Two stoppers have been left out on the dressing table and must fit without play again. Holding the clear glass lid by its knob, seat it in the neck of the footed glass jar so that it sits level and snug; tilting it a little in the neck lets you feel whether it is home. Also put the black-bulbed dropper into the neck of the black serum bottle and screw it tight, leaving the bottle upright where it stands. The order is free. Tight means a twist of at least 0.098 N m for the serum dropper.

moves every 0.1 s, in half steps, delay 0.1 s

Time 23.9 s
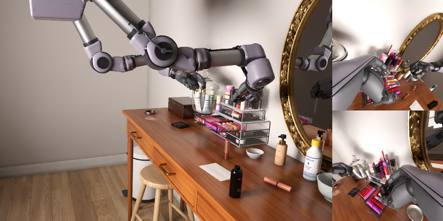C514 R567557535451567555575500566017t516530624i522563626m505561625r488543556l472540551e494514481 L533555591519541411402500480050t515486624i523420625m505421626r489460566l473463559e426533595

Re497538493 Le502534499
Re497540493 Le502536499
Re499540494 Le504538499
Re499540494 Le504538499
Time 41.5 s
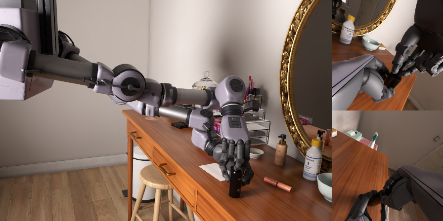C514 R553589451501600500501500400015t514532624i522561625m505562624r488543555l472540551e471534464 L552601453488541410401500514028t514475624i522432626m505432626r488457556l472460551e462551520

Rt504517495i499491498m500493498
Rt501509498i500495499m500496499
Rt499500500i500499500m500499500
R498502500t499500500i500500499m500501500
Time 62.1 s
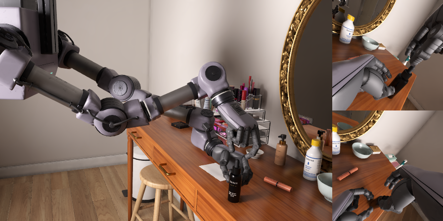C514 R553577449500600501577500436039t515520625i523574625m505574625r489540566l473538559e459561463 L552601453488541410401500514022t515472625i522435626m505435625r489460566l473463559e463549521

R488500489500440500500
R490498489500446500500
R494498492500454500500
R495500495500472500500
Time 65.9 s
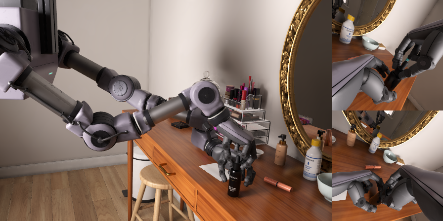C514 R552588452500600500599500485015t515532624i522560625m505562625r488541557l473539552e453570459 L552601453488541410401500514047t515484625i523422626m505422625r489460566l473463559e463549521

R500502500t502521492i499490496l500501499
hold
Rt502520493i499491497m500489495
R500500500i499492497
Rt502519493
Rt502519494
hold
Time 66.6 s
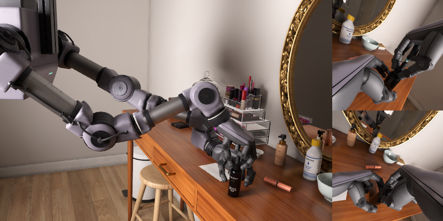C514 R552589452500600500599500485015t515531624i522560625m505562625r488543556l472540551e453570459 L552601453488541410401500514047t515484625i523422626m505422625r489460566l473463559e463549521

hold
R500502500t503526490i499488496m500486494 Lt500495500i500504500m500504500
Rt503527489m500485493 Lt500491500i499507500m500507500
Rt503527489i499488495 Lt500489500i499510500m500510500
Rt503527489 Lt500489500i499511500m500510500
Lt500501500i499506500m500505500
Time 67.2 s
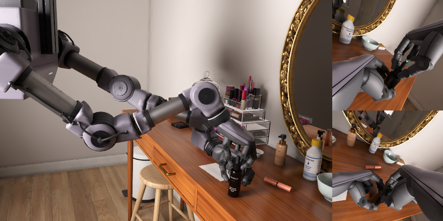C514 R552589452500600500599500485014t515532624i522559625m505562625r488543556l472540551e453570459 L552601453488541410401500514033t515477625i523429626m505429625r489460566l473463559e463549521

Lt501493498i500503499m500503499
Lt502480494i499508497m500507496r500499498l500499498
Lt503469490i499513496m500512495r500500497l500500497
Lt503469489i499515495m500514494r500500497
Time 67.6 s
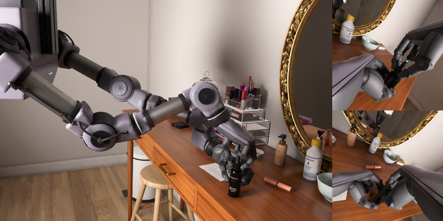C514 R552589452500600500599500485014t515532624i522559625m505562625r488543556l472540551e453570459 L552601453488541410401500514029t515475625i522432626m505431625r489460565l473462558e463549521

Lt503469489i499516495m500515494r500500497l500500498
Lr500500497l500500498
Lr500500497l500500498
Lr500500497l500500498
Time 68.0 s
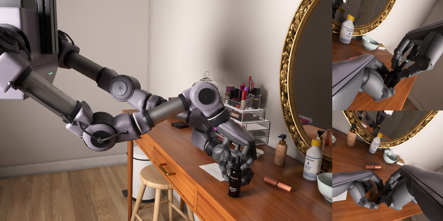C514 R552589452500600500599500485014t515532624i522559625m505562625r488543556l472540551e453570459 L552601453488541410401500514028t514475624i522432625m505432625r489460561l473462555e463549521

hold
R500502500500502500500 Lr500499497l500499498
R500502500500512500500
R500502500500522500500
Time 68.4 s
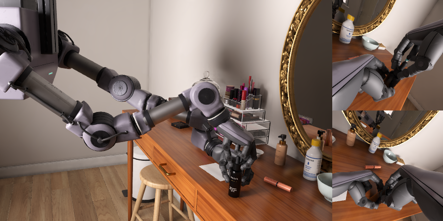C514 R552589452500600500599499483014t515532624i522559625m505562625r488543556l472540551e453570459 L552601453487541410401500514028t514475624i522432625m505432625r488459557l473462553e463549521

R500502500500526500500 Lt504469489r500499499l500499499
R500502500500526500500
R500500500500518500500
hold
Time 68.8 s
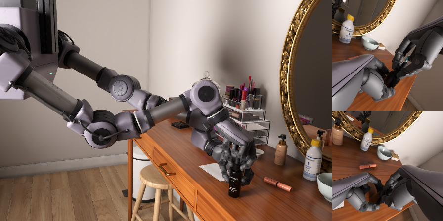C514 R552589452500600500594499466014t514532624i521559624m505563625r488543556l472540551e453569462 L552601453487541410401500514028t514475624i522432625m505432625r488458556l472461552e463549521

Rt505527489i499490497m500483492
hold
R500502500500502500500
R500502500500510500500
R500502500500518500500
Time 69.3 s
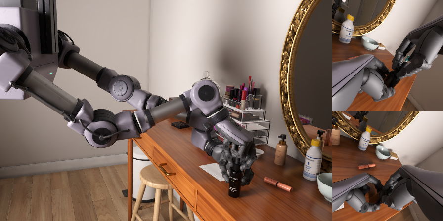C514 R552589452501600500593499464014t513532624i521558625m505563625r488543556l472540551e453569462 L552601453487541410401500514028t514475624i522432625m505432625r488458556l472461551e463549521

R500502500500522500500
R500502500500522500500t507527489
R499502498500516500500
hold
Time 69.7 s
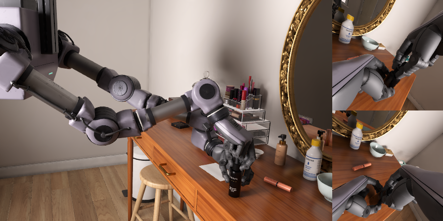C514 R552589453501600500587499450013t513532624i521558624m505563625r488543556l472540551e454567464 L552601453487541410401500514028t514474624i522432625m505431625r488458556l472461551e463549521

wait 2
R500500500
hold
Rt508528489
hold
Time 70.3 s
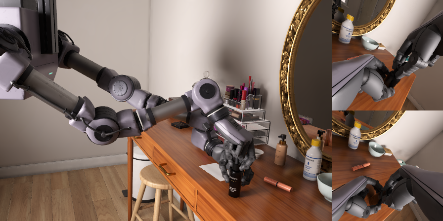C514 R552589452501600500586499450013t513532624i521558624m505563625r488543556l472540551e454567464 L552601453487541410401500514028t514474624i522432625m505431625r488458556l472461551e463549521

R500500500500500500500 Lt506470489r500499500l500499499
hold
Rt501523490m500482491
Rt497519491i499491496m500483493
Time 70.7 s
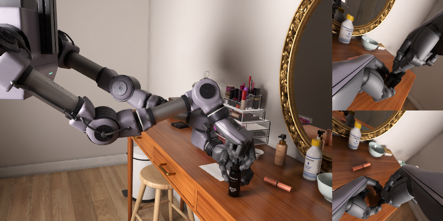C514 R552589452501600500586499450000t522543621i521554623m505561625r488543556l472540551e454567464 L552601453487541410401500514028t515476625i522433625m505433624r488457556l472460551e463549521

Rt496516493i499492497m500485494 Lt504477493i499510497m500509497
Rt496506497i500500499m500493497r500499503l500499502 Lt501493499i500503500m500502500
Rt494487502i501513502m500506499r500497506l501498505 Lt500499500i500499500m500499500
Rt493475503i502522502m500513500r500499507l501497506 Lt500499500
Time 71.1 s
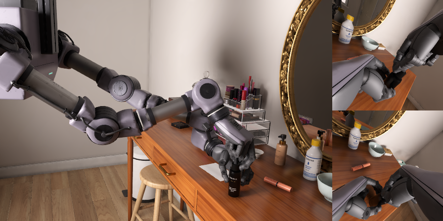C514 R552589452501600499586499450000t521543621i521555623m505560625r488542558l472539552e454567464 L552601453488541410401500514030t515478625i522433625m505433625r488457556l472460551e463549521

Rt495473503m500516501r500499506l500498506 Lt500499500i500498500m500499500
Rt497482501m500509501r500499505l500500504 Li500499500m500499500
Rt500495500r500499503 Lt500502499i500496500m500496500
Rt500501500 Lt500506499i501493500m500493500r500501503l500501503
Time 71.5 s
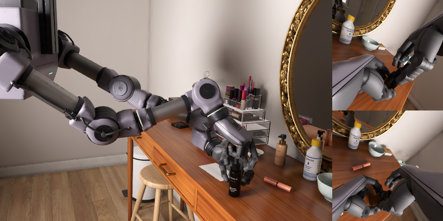C514 R552589452501600500586499449045t514516624i523575625m505575625r489540566l473537559e454567464 L552601453488541410401500514033t515479625i522431625m505431625r488457556l472460551e463549521

Lt500508499i501491500m500490500r500501505l500501504
Lt500507500i501492500m500491500r500501505l500501504
Lm500496500r500501505l500501505
Lt500501500r500501505
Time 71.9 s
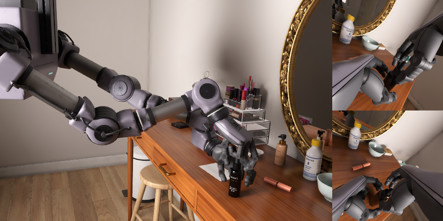C514 R552589452501600500586499450043t515518624i523576625m505575625r489540566l473538559e454567464 L552601453488541410401500514051t514487624i523421625m505420625r488459561l473461555e463549521

Lr500501504l500501503
Ll500501502
hold
hold
R500496500
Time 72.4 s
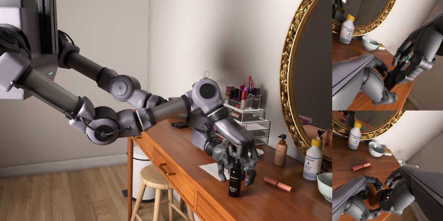C514 R552589452501600500586499450043t515518624i523576625m505575625r489540566l473538559e454567464 L552601453488541410401500514052t514487624i524420625m505420625r489460566l473462559e463549521

R500478500
R498456500
R492434500
R480426499500502502500 L501498502e494512501
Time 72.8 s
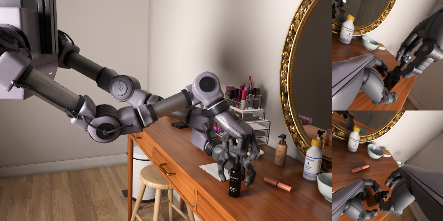C514 R552582452501600500586499450043t515518624i523576625m505575625r489540566l473538559e455566464 L552601453488541410401500514052t514487624i524420625m505420625r489460566l473462559e463549521

R463426500 L504490519
R451436499 L507480541
R449452498 L515470559
R463468500 L522456565
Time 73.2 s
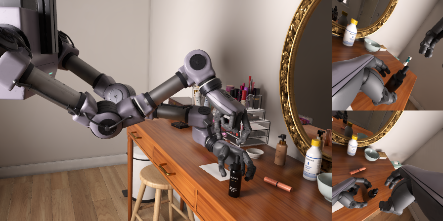C514 R544568452501600499586499449043t515518624i523576625m505575625r489540566l473538559e455563468 L553598459488541410401500514052t514487624i524420625m505420625r489460566l473462559e459557521

R484482500 L514446565
L495446556
L481456545
L480466534
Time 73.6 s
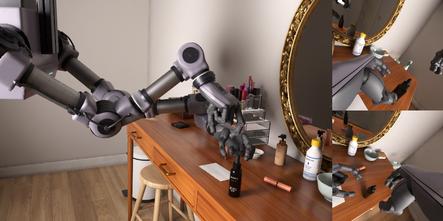C514 R540564452500600499586500449043t515518624i523576625m505575625r489540566l473538559e454564470 L554587472488541410401500513052t514487624i524420625m505420625r489460566l473462559e456563525

L488480518
hold
hold
hold
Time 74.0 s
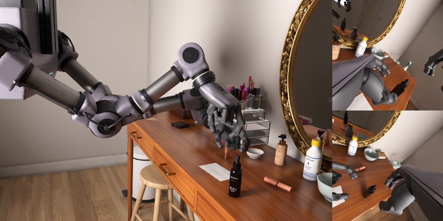C514 R540564452500600499586500449043t515518624i523576625m505575625r489540566l473538559e454564469 L552584475488541410401500513052t514487624i524420625m505420625r489460566l473462559e452568526

hold
hold
hold
hold
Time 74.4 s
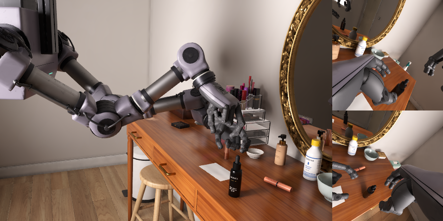C514 R540564452500600499586500449043t515518624i523576625m505575625r489540566l473538559e454564469 L552584475488541410401500514052t514487624i524420625m505420625r489460566l473462559e452568526

hold
hold
hold
hold
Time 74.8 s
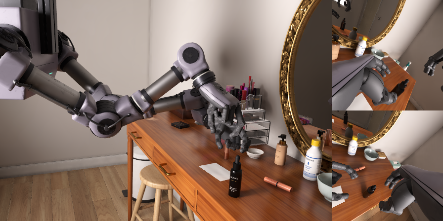C514 R540565452500600499586500449043t515518624i523576625m505575625r489540566l473538559e454564469 L552584475488541410401500514052t514487624i524420625m505420625r489460566l473462559e452568526

done
